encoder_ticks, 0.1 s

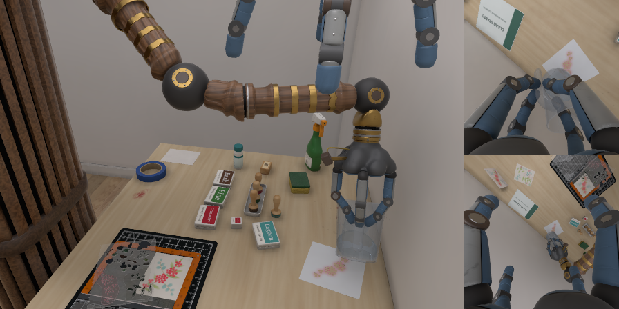R joints 52 102 -76 100 104 -101 -39, 674 -273 642, 0 0 -100, 0 100 0, 195, tips 0 -110 179, 109 0 179, 0 109 179, -109 0 179. L joints -40 51 61 63 -20 -94 -20, 812 -15 199, 4 -37 -93, -98 15 -11, 14, tips 0 16 178, 16 0 178, 0 -18 179, -44 0 178. Torso joints 661. Camera 653 -713 741, -18 85 -49, 98 20 0
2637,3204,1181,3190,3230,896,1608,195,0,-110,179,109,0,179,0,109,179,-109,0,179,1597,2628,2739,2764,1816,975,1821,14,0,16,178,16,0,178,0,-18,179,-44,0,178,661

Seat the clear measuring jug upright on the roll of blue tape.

2637,3204,1181,3190,3230,897,1608,195,0,-110,179,109,0,179,0,109,179,-109,0,179,1595,2628,2738,2767,1814,975,1822,0,2,-6,164,-21,-2,151,4,21,150,-12,-1,164,661
